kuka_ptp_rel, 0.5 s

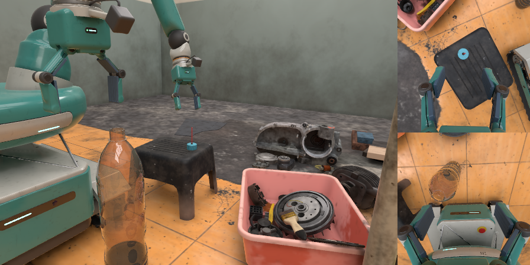R joints -27 46 96 -23 50 44, 479 1 412, 0 0 -100, 0 -100 0, 96. L joints 61 23 118 31 26 -116, 315 483 329, 33 -21 -92, -44 -90 5, 62. Torso joints 48. Camera 851 -244 487, -54 80 -27, 83 56 1

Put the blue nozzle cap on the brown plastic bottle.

L: PTP_REL {A1 6.68, A2 12.89, A3 -8.02, A4 12.92, A5 8.69, A6 -30.20}
